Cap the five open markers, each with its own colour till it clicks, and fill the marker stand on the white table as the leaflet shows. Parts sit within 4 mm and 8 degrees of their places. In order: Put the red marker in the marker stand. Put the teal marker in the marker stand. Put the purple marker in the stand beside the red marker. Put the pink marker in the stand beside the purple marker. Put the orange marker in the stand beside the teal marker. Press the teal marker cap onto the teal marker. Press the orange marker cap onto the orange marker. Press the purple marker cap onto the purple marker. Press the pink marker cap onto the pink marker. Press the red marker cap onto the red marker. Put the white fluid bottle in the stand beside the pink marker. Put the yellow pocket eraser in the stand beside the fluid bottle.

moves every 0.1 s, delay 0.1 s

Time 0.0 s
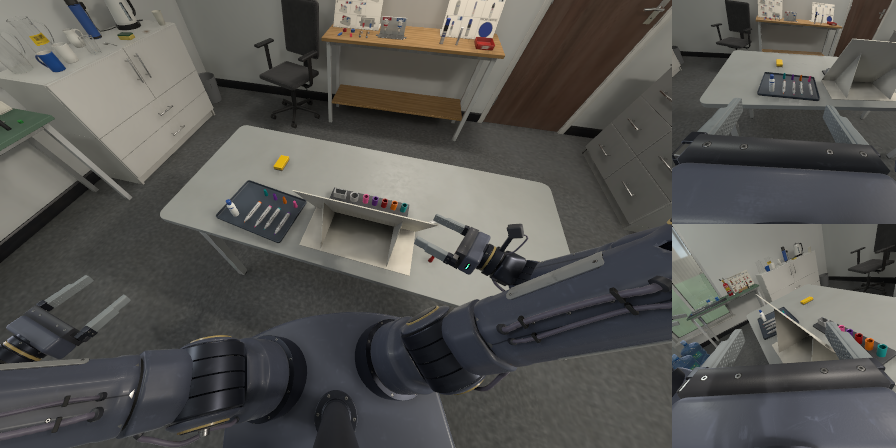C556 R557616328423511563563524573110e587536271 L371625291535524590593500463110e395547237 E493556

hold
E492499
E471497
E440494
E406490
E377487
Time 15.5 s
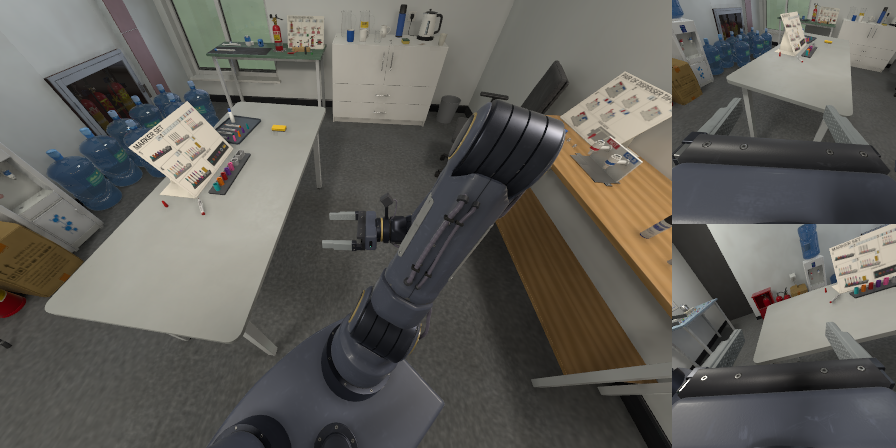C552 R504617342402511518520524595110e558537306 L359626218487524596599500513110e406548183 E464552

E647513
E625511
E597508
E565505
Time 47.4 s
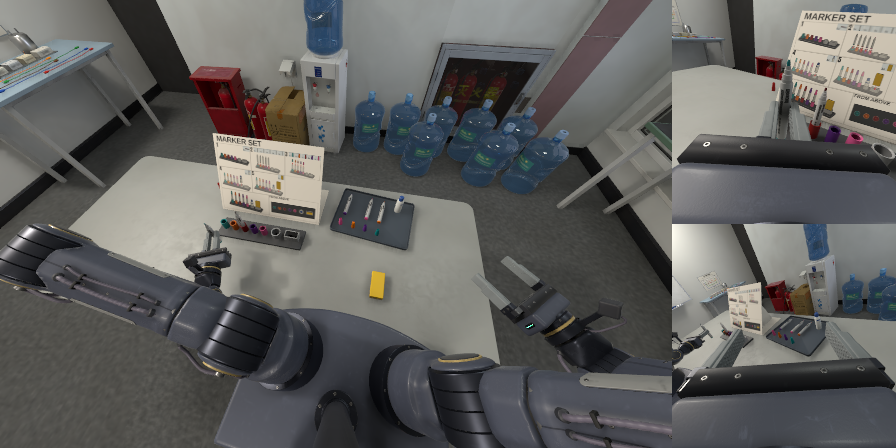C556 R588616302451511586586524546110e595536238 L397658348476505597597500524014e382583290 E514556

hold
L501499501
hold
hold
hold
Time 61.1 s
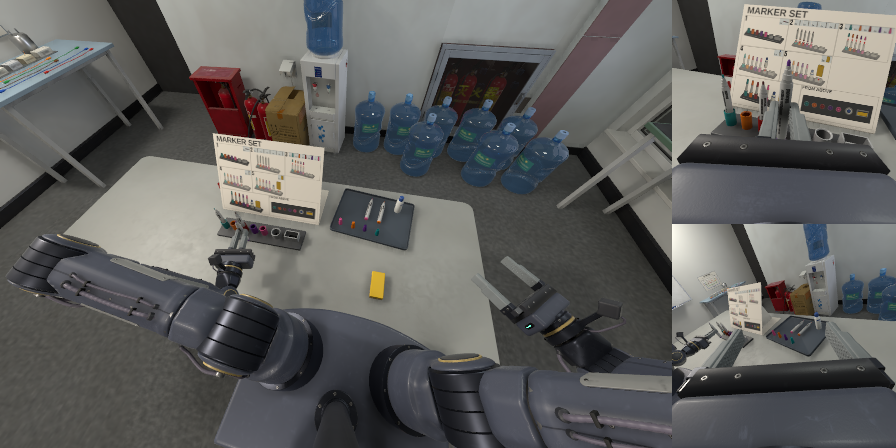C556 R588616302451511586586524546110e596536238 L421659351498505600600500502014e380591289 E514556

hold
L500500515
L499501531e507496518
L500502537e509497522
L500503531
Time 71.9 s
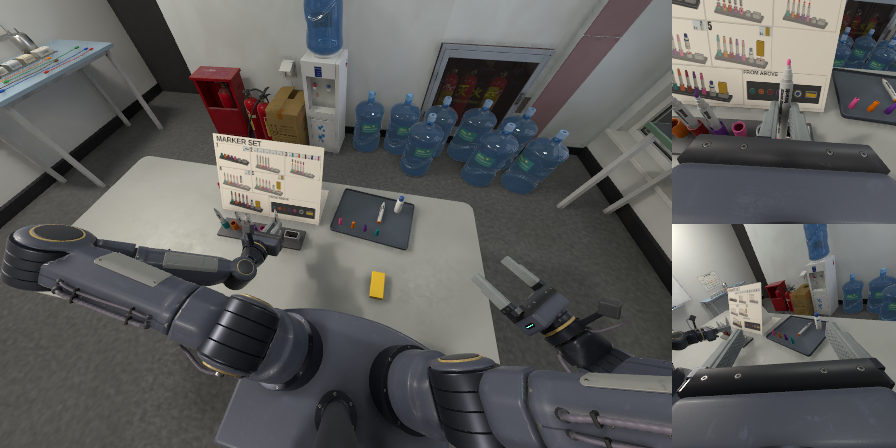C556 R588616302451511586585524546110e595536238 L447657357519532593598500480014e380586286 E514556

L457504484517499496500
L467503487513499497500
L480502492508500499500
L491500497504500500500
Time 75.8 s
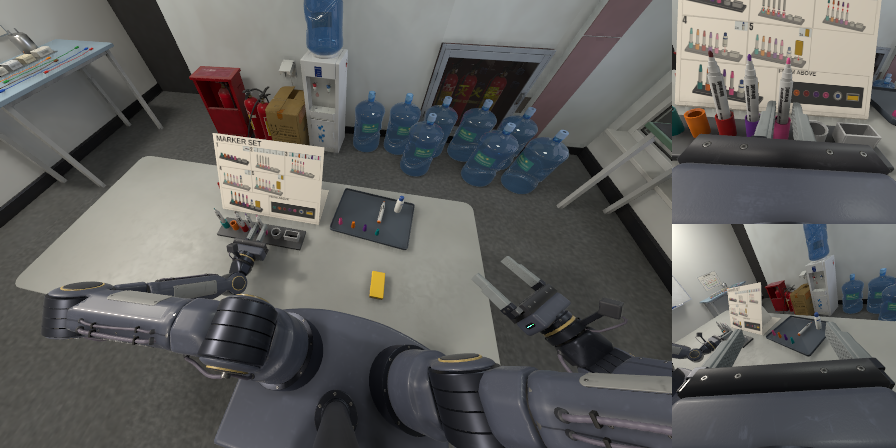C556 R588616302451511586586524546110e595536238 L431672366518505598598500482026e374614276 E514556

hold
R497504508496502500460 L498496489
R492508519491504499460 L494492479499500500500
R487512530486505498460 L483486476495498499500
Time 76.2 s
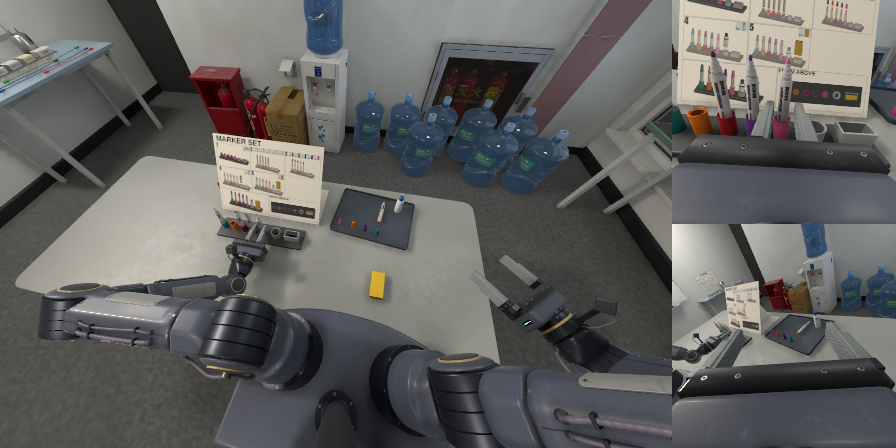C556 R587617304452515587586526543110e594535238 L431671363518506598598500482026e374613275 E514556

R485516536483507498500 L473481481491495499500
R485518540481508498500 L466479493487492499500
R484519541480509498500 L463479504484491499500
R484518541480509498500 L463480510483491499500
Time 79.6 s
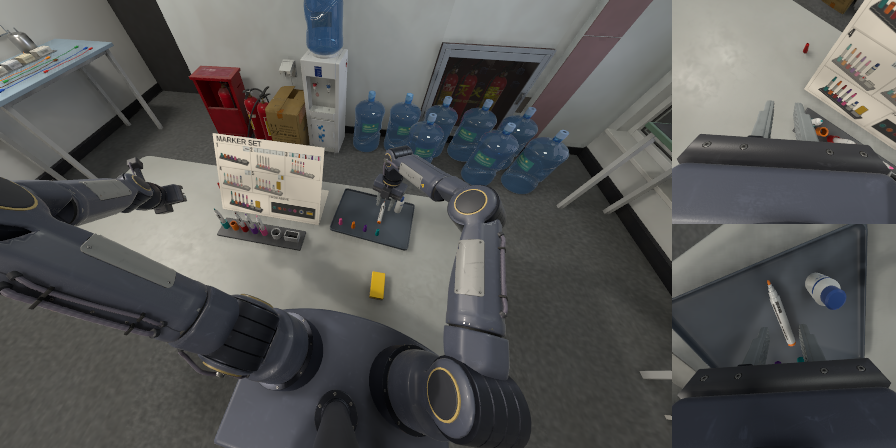C556 R548675390497600496586500448039e576593322 L372639367480579558594500533026e411542278 E514556

R500520500
R500521499
R500518499
R500514499
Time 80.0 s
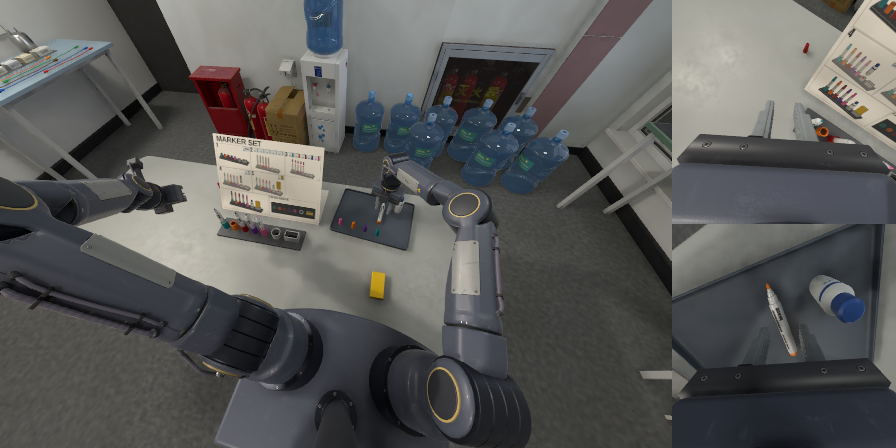C556 R548682391497600496586500448039e575598323 L372639367480579558594500533026e411542278 E514556

R500507500
R500502499
hold
R500499499500500500461
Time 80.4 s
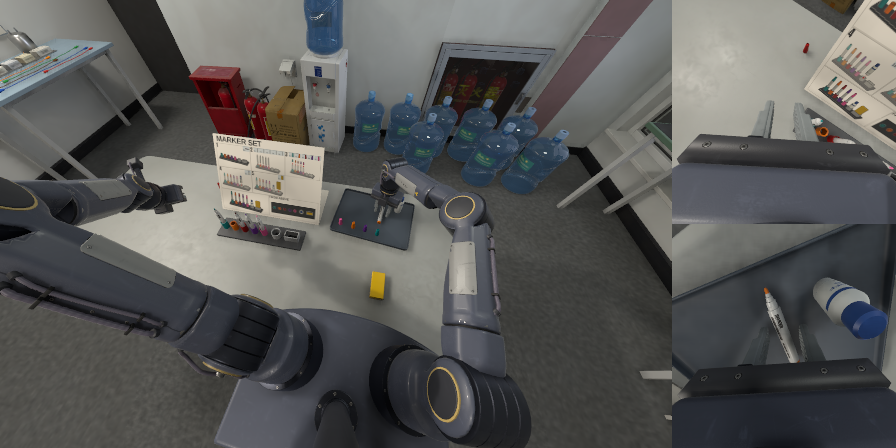C556 R548686391497600496586500448039e574601324 L372639367480579558594500533026e411542278 E514556

hold
hold
hold
hold
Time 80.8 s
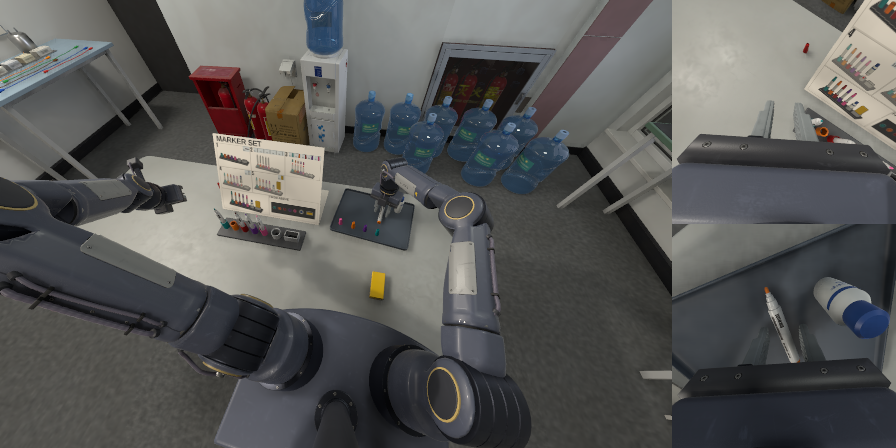C556 R548686391497600495586500448037e574601324 L372639367480579558594500533026e411542278 E514556

hold
hold
hold
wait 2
R501490498
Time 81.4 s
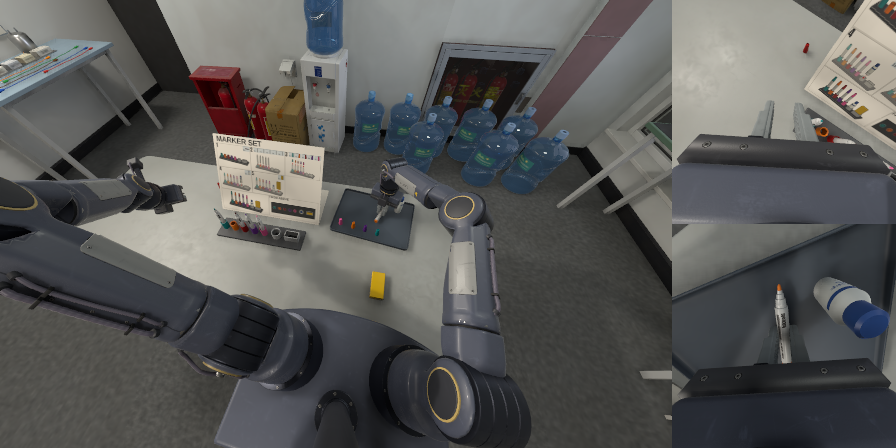C556 R548686391497600495586500448014e574601324 L372639367480579558594500533026e411542278 E514556

R501480497
R499468493
R497463487
R496461479
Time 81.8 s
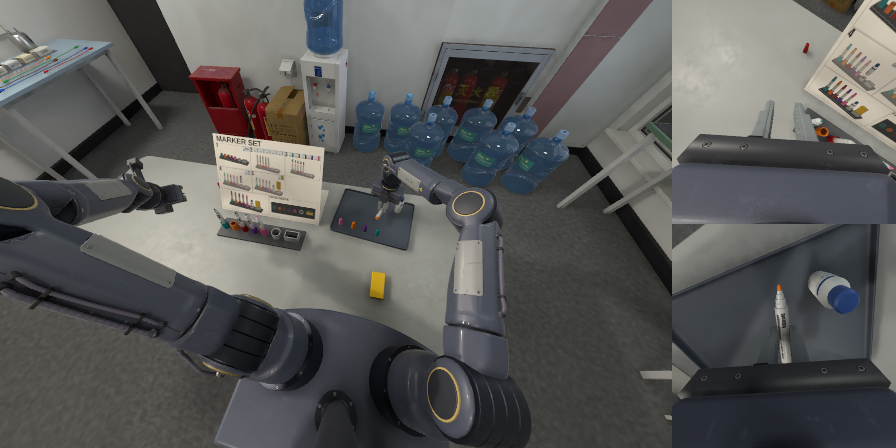C556 R547677389497600496586500448014e576595323 L372639367480579558594500533026e411542278 E514556

R495463473
R494465472
R494468473
R496475478
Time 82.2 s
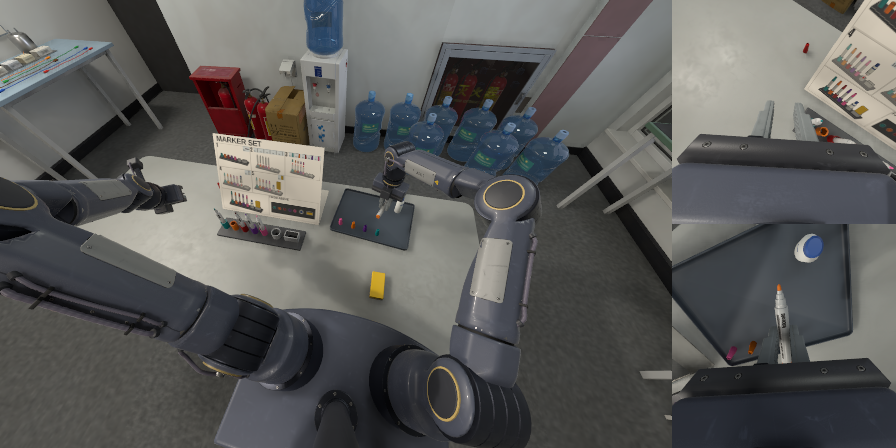C556 R545662379497600496586500448014e582580317 L372639367480579558594500533026e411542278 E514556

R498483485
R499491492
hold
hold
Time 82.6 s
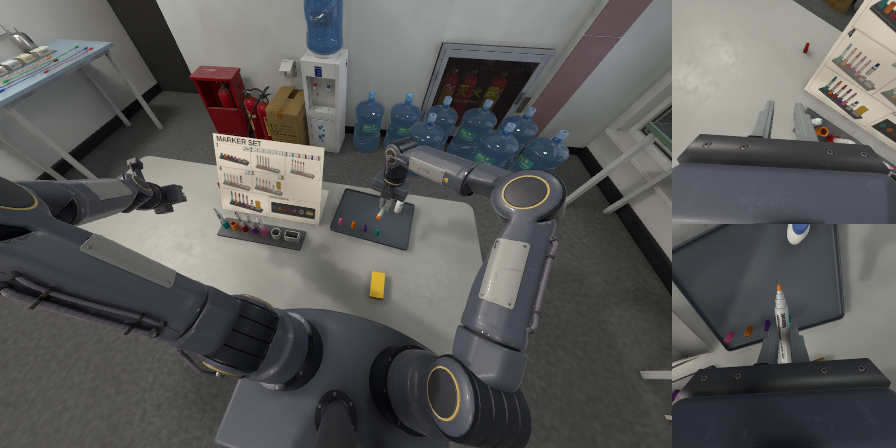C556 R544656374497600495586500448014e584573313 L372639367480579558594500533026e411542279 E514556

hold
B499502500
B497509501
B494519501
B490529502
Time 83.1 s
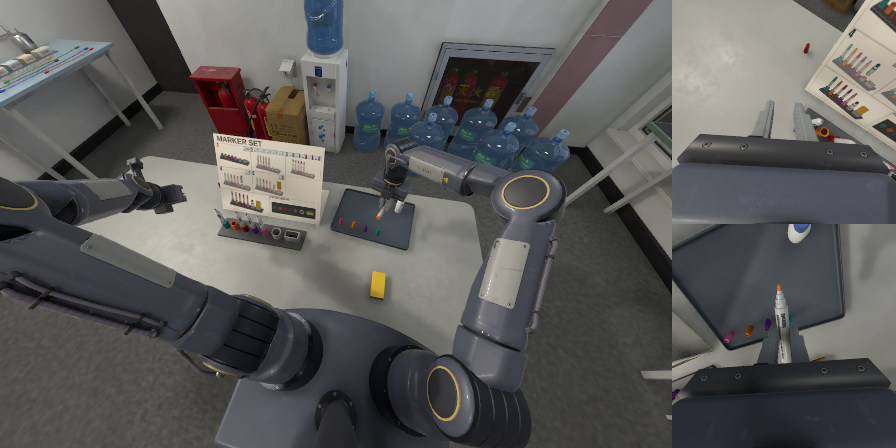C556 R543656374497600495586500448014e583573313 L372638367480579558594500533026e410542278 E514556

B486538503
B483546503
B482552503
B479560504
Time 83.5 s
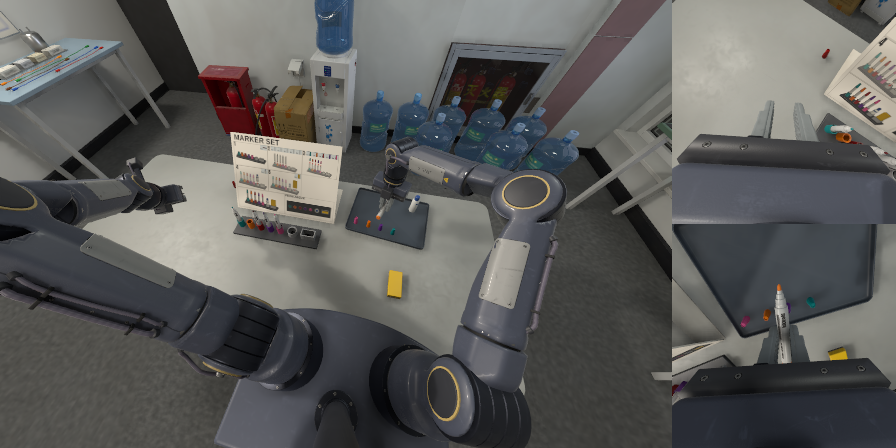C556 R543656374497600496586500448014e584573313 L372639367480579558594500533026e410542278 E514556

B478563505
B477566505
B477566505
B477565505
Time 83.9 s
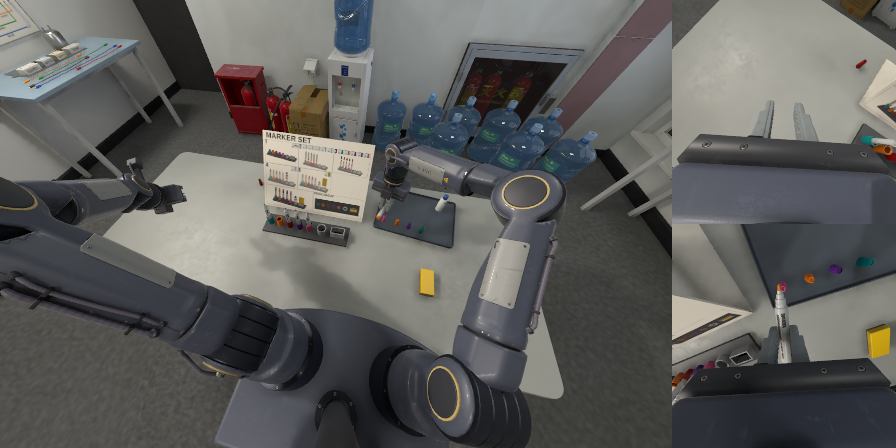C556 R544656374497600495586500448014e584573313 L372639367480579558594500533026e411542278 E514556

B477564504
B479559504
B481554504
B484546504
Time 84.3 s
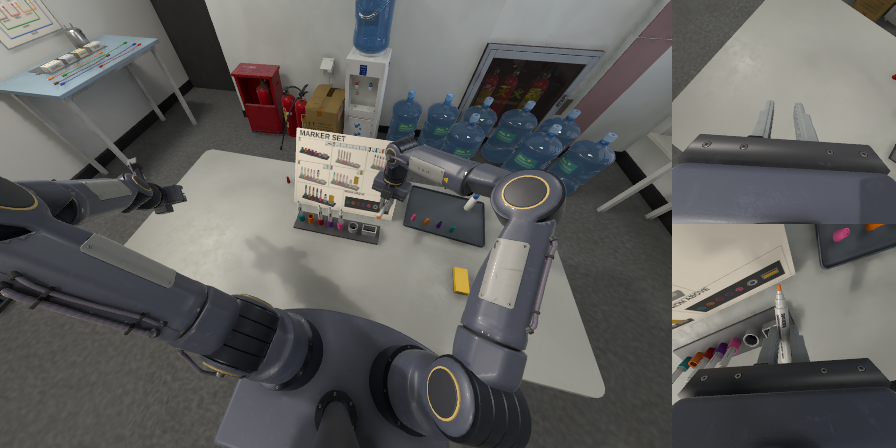C556 R544656374498600495586500448014e584573313 L372639367480579558594500533026e411542278 E514556

L503498499 B486539503
B489530502
R500499498 B493518501
B497508500
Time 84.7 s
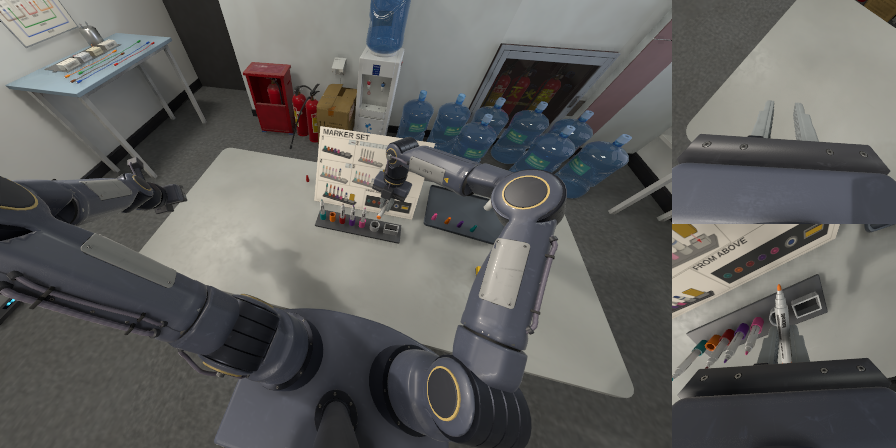C556 R544656374498600495586500448014e585573313 L373639367480579558594499533026e412542279 E514556

hold
hold
hold
hold
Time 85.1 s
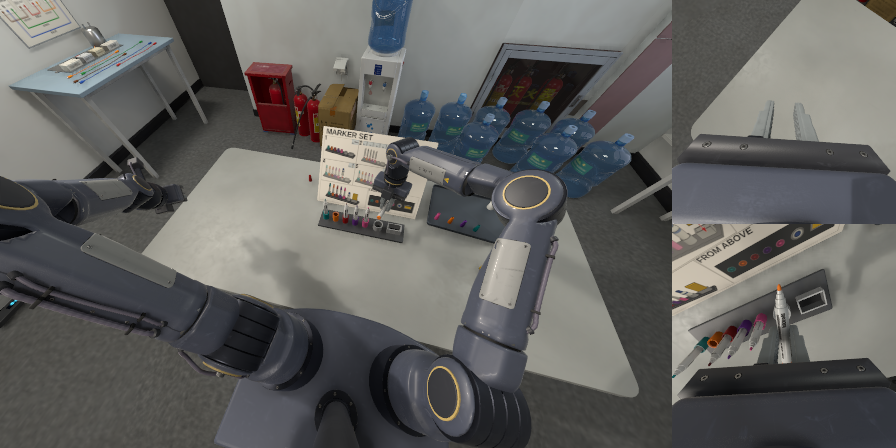C556 R544656374497600495586500448014e584573312 L373639367480579558594500533026e411542278 E514556

hold
hold
R497497499504499499500
R493495500508498498500
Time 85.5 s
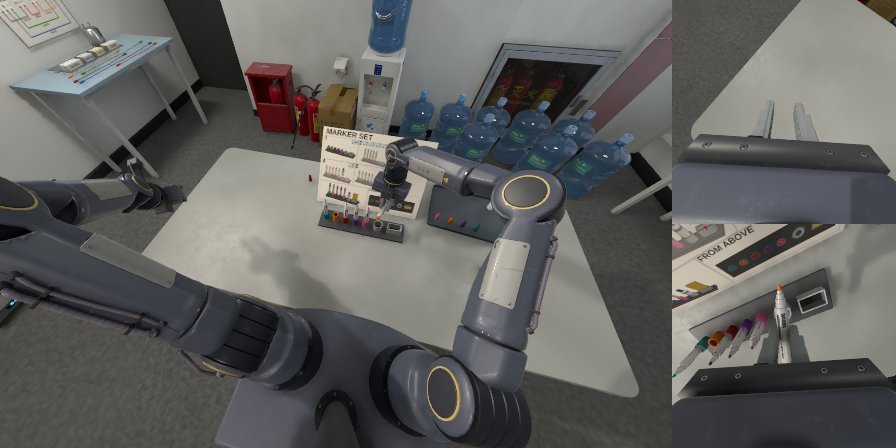C556 R544656374497600495586500448014e584573313 L372639367480579558594500533026e411542278 E514556

R489492500513497496500
R487491501515496495500
R485490501517495495500
R484490500517495495500
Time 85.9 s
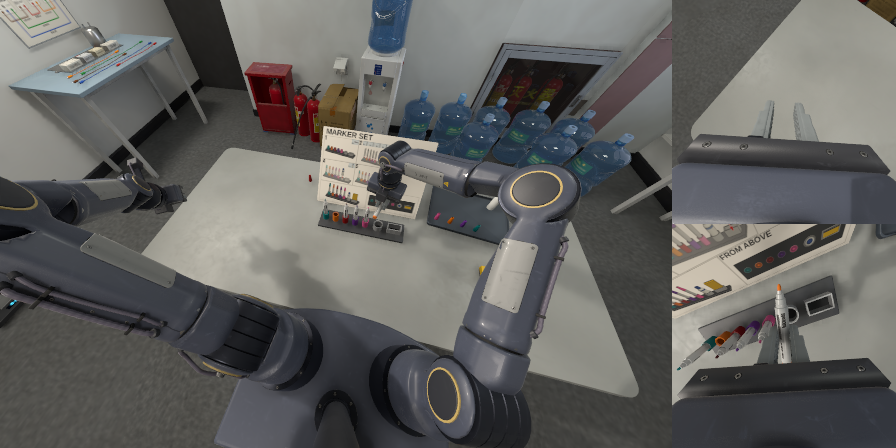C556 R539654374502599512588504452014e583567309 L372639367480579558594500533026e411542279 E514556

R484489499518495495500
R484490499518496495500
R484491498518496495500
R483492497518495494500
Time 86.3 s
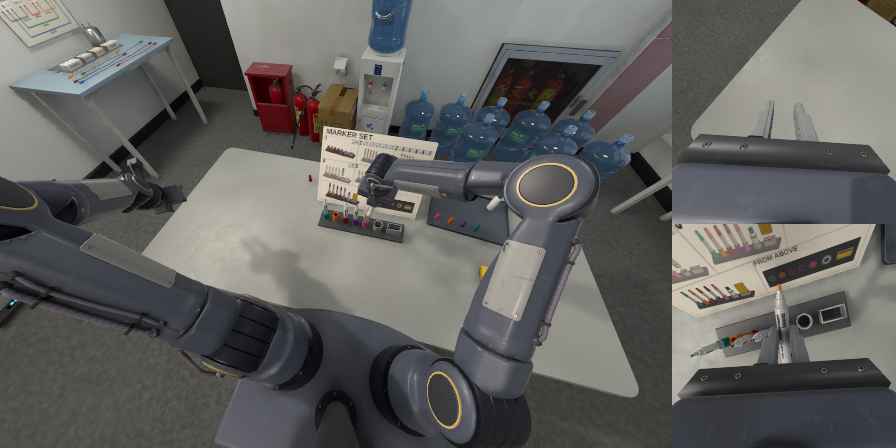C556 R533650375508593537591508460014e577558305 L372639367480579558594500533026e411542279 E514556

R484494497517495494500
R484496497517495495500
R483498496518495495500
R484499495518496495500
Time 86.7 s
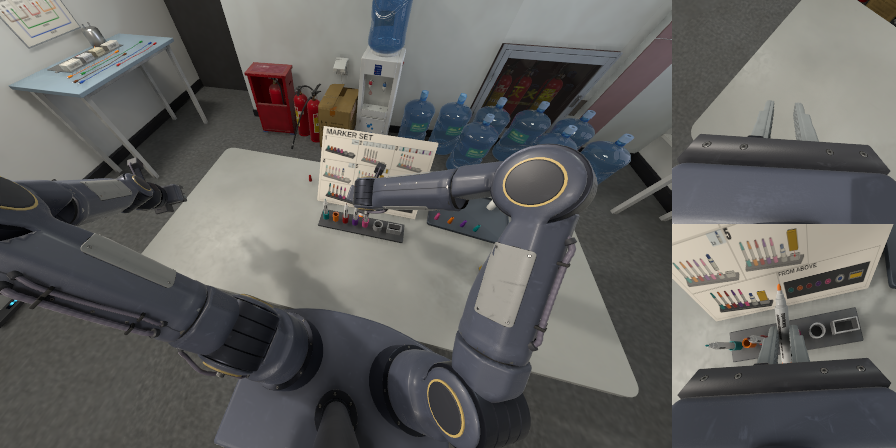C556 R525647374511579560595510469014e568552302 L372639367480579558594500533026e411542279 E514556

R483501495518496495500
R483503495518496495500
R483505495518495494500
R484506495518495495500
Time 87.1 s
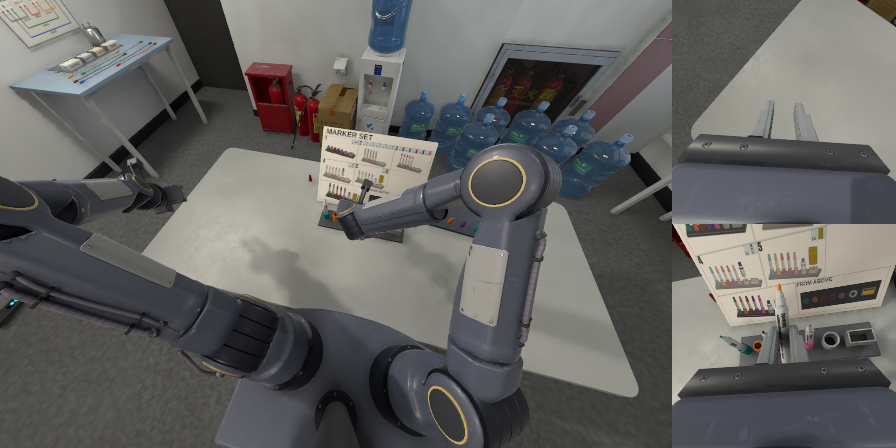C556 R518648372512561579597510478014e557553304 L372639367480579558594500533026e411542279 E514556

R483508494518495495500
R482510493518495495500
R483511493518496495500
R484511493518496495500
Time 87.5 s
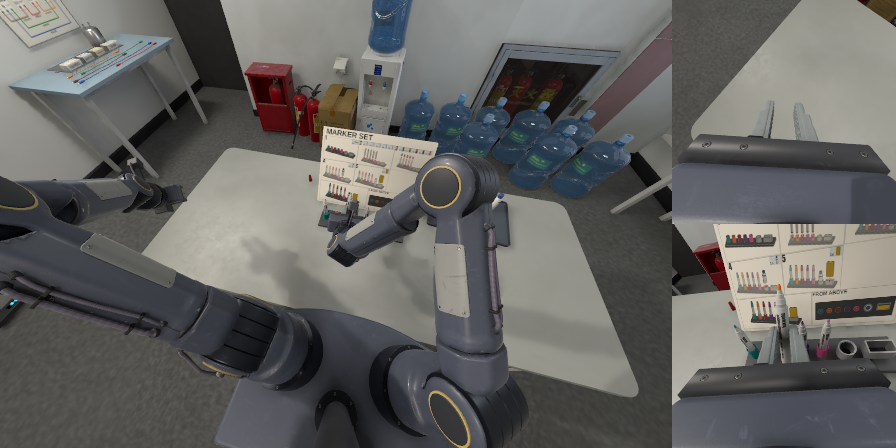C556 R511652370509538592599507488014e545562310 L373639367480579558594500533026e411542279 E514556

R484511493517495495500
R485510493516496495500e471537510
R488509494513497496500e481534509
R492507495510498497500e490527508
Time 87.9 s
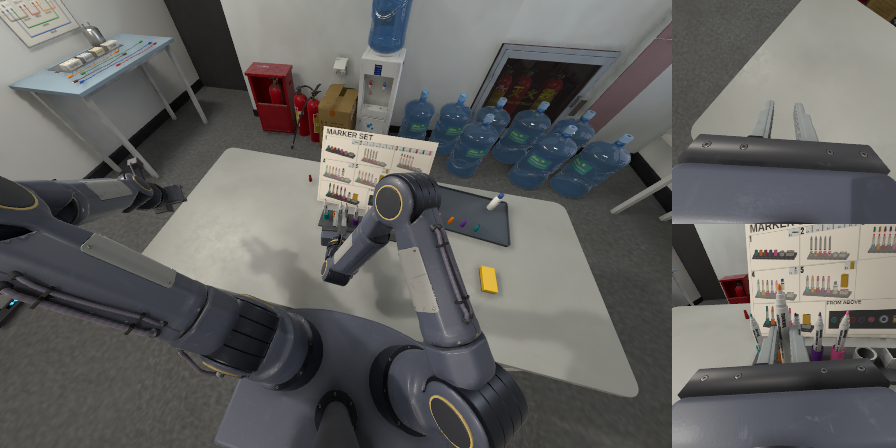C556 R504657367505514599600502495014e531576315 L373639367480579558594500533026e411542279 E514556

hold
hold
R500499499500499500500
hold
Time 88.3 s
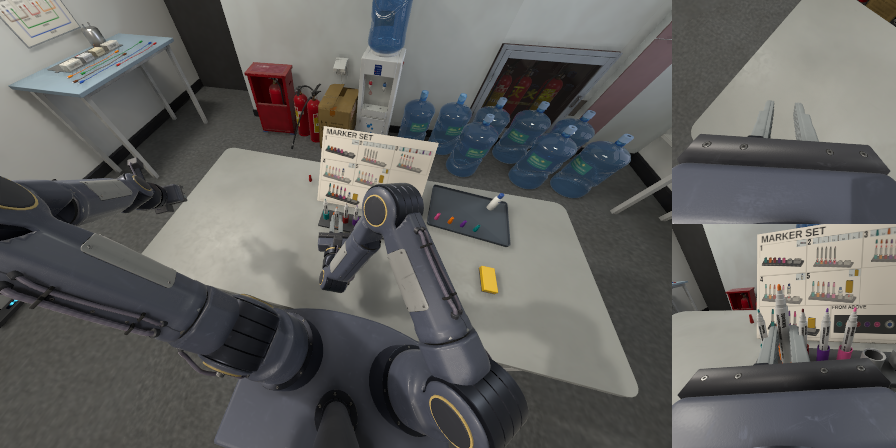C556 R501659366503505600600500497014e529583317 L373639367480579558594500533026e411542279 E514556

hold
R501499515
R500500531
R500501536
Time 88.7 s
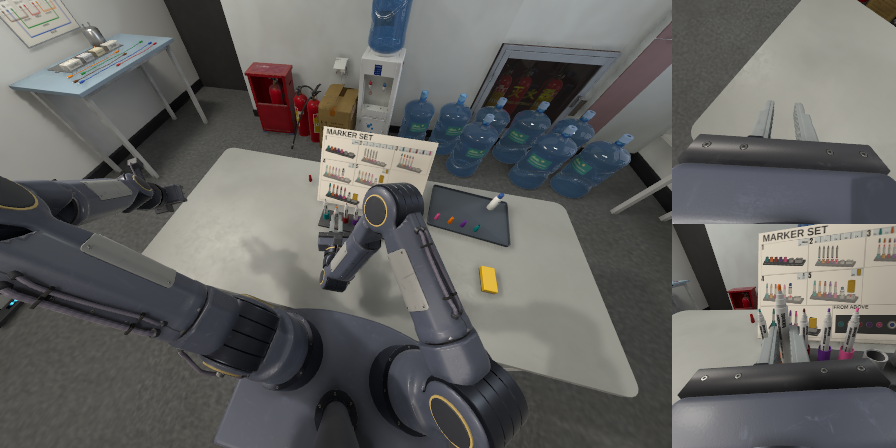C556 R501659369502505600600500498014e529583317 L373639367480579558594500533026e411542279 E514556

R500503531500500500500
R500504522
R500505512
R501506504e496505500
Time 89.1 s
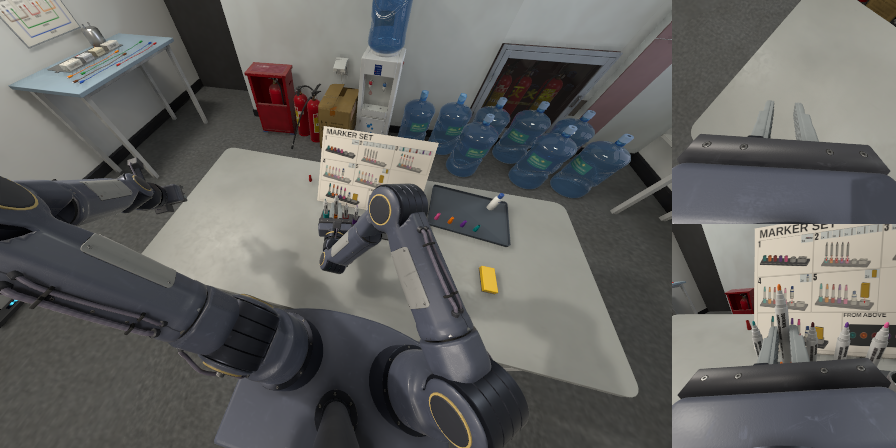C556 R501660382503505600600500497014e532586319 L373639367480579558594500533026e411542279 E514556

R501506500
R500508498
R500509498
R501507499
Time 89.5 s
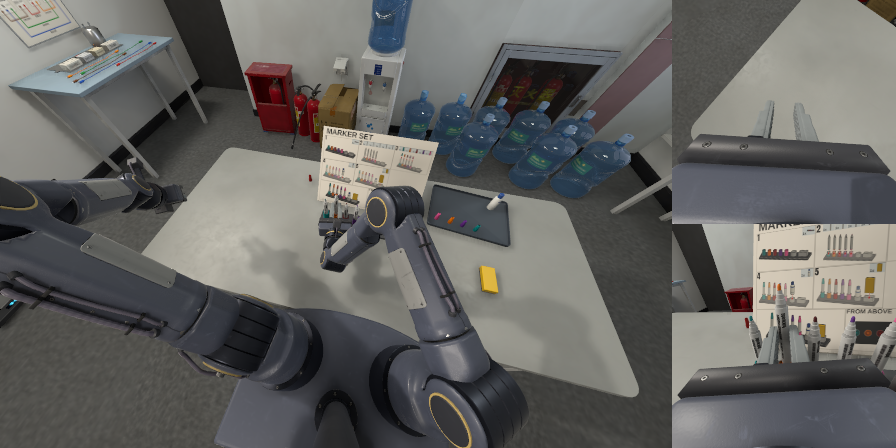C556 R501663383502505600600500498014e530588319 L373639367480579558594500533026e411542279 E514556

hold
hold
hold
R501504499
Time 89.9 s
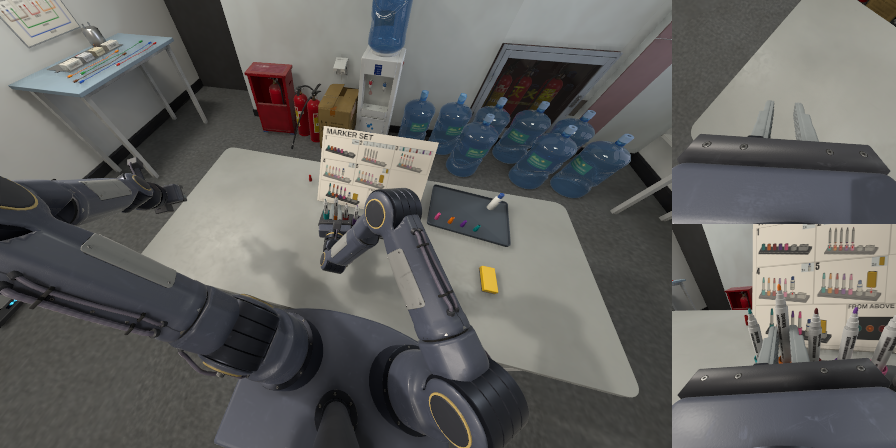C556 R501665383502505600600500498014e530590320 L373639367480579558594500533026e411542279 E514556

R501509499
R501513499
R501513499
R501510499
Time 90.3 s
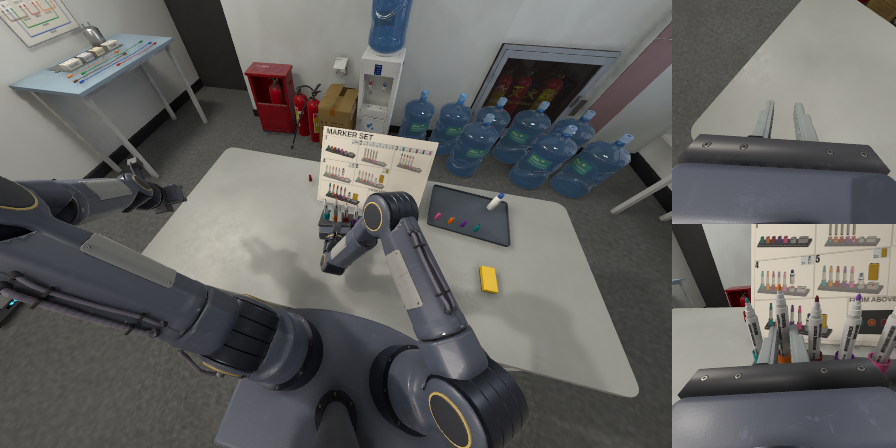C556 R501669383502505600600500498014e530593320 L373639367480579558594500533026e411542279 E514556

R501506500500500500512
R501503499
hold
hold
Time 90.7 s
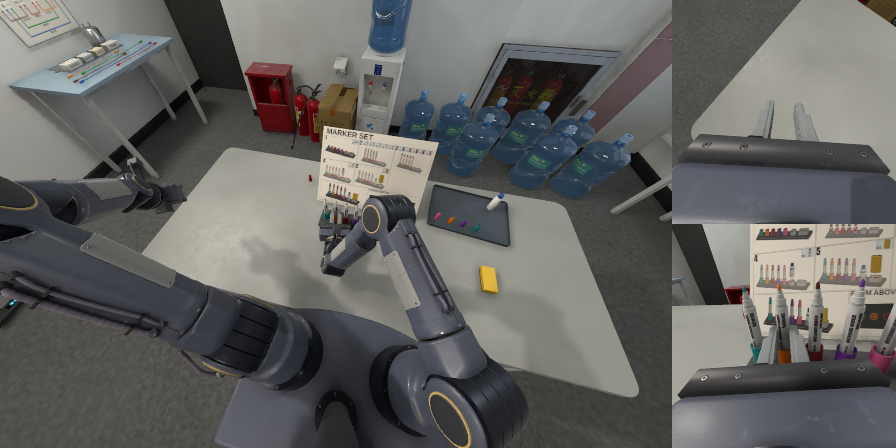C556 R501671383502505600600500498014e529596321 L373639367480579558594500533026e411542279 E514556

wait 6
R500499499
hold
hold
R500496488e503499501
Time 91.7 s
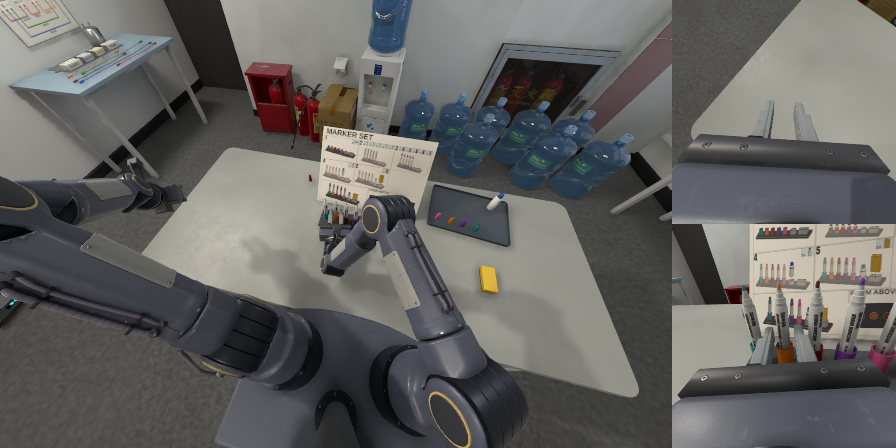C556 R501671383502505600600500498026e529596321 L373639367480579558594500533026e411542279 E514556

R501492476e508496502
R509483469e512488501
R518476469
R528468476
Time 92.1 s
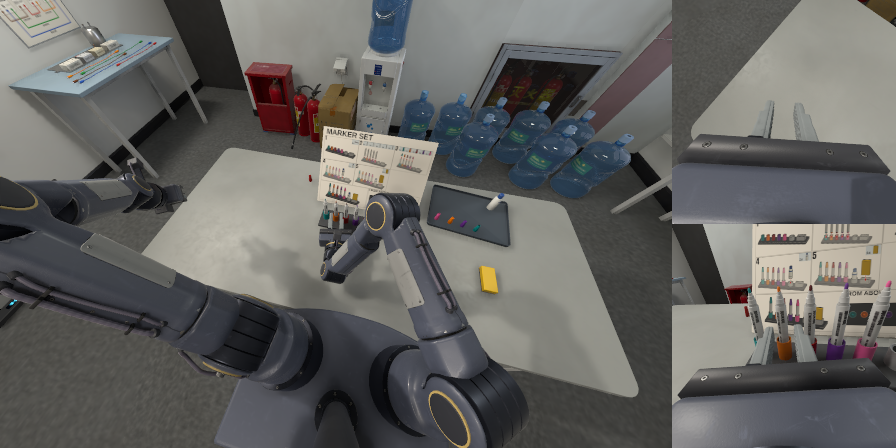C556 R502668375502506600600500498026e532594321 L373639367480579558594500533026e411542279 E514556

R536464483
R539464488
R537466489501500500509
R531472491
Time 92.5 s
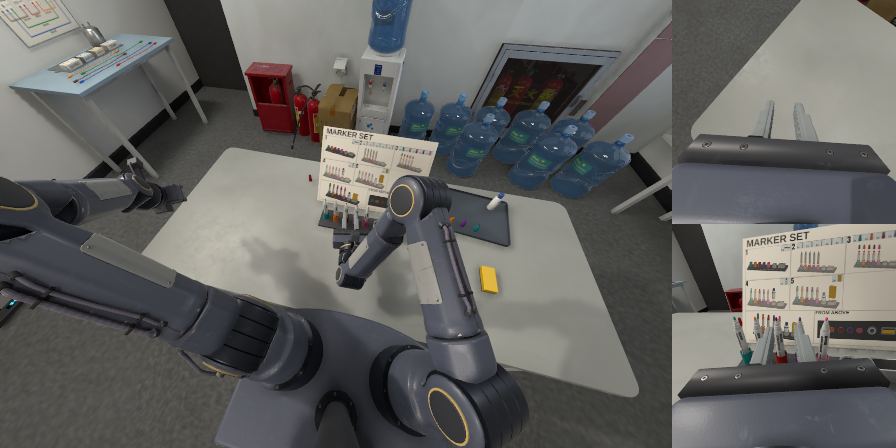C556 R515655367502506600600500498026e543579319 L373639367480579558594500533026e411542279 E514556

R522480493e527484495
R512489496500501500500e519495499
hold
hold
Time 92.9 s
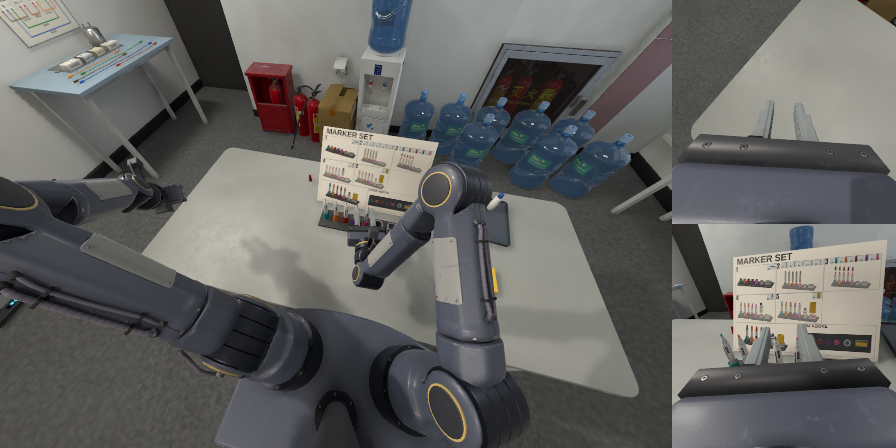C556 R524646365502505600600500498035e553572317 L372639367480579558594500533026e411542279 E514556

hold
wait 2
R502499500
R507501502499502499500
R517503506497506497500e511500500
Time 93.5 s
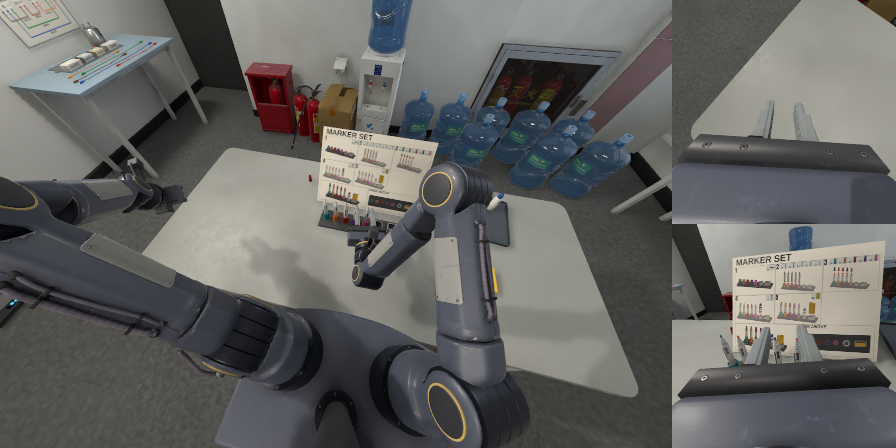C556 R525646365503505600600500497035e553572317 L372639367480579558594500533026e411542279 E514556

R529506511494511494500e520501500
R541509515491515492500e528500499
R553512516487518492500e534500497
R563515515483521492500e541499494
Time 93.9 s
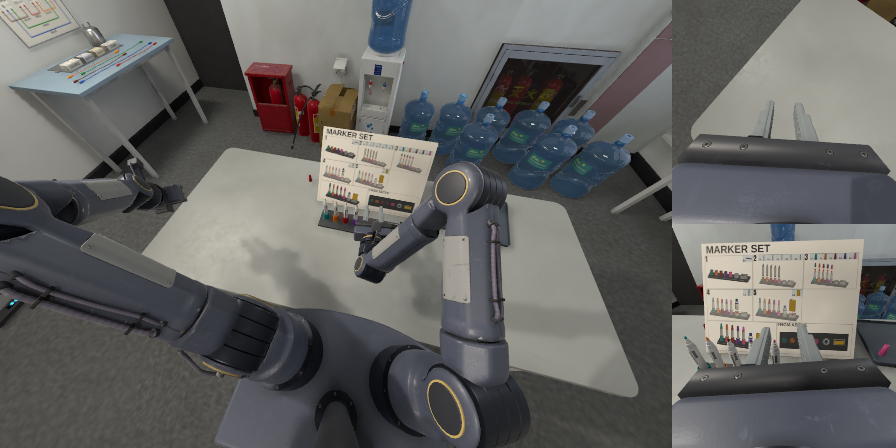C556 R535649370517512598598491484035e561572317 L373639367480579558594500533026e411542279 E514556

R571518511479522493500e547499490
R576519506476521496500e551499485
R577519501474520501500e552499481
R574518496474517506500e552499476
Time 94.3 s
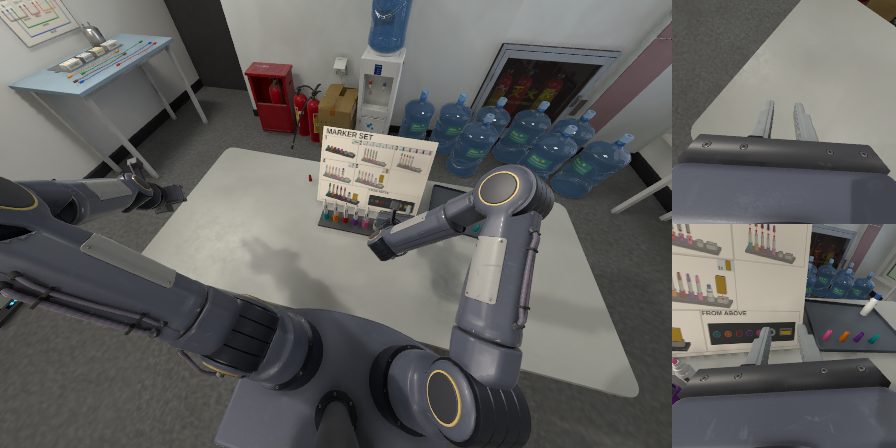C556 R564656375548535580588473460035e580572313 L372639367480579558594500533026e411542279 E514556

R571516493475514510500e552499471
R567511491478511514500e549499467
R562506491483508516500e544498464
R556500492488504517500e539498462
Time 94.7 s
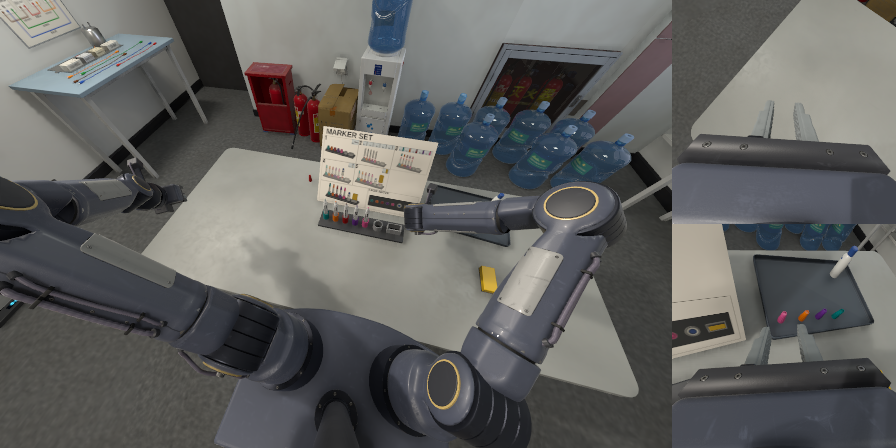C556 R594663374556566550582468452035e601571302 L372639367480579558594500533026e410542279 E514556

R553495493493502517500e535498461
R551488495498500516500e529497462
R547484497502499513500e523497465
R545480499505499510500
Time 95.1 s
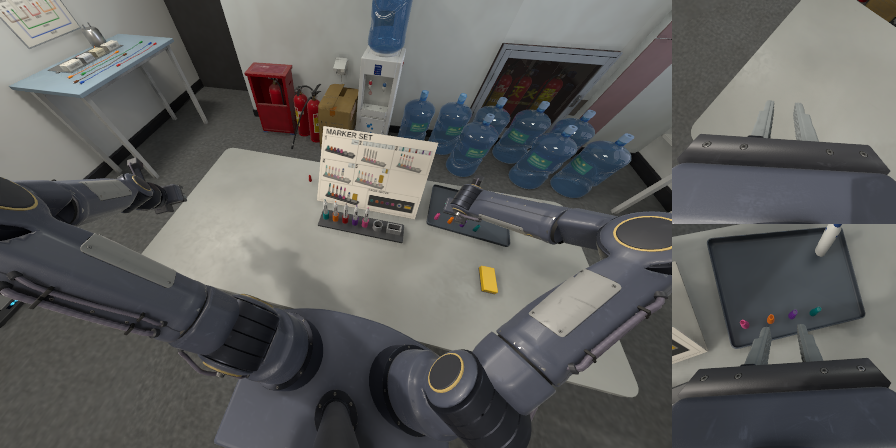C556 R616662371539583539586482452035e616570286 L372639367480579558594500533026e410542279 E514556

R540479499507499507500
R534479499507499505500
R527482498506499503500
R519488499505500502500
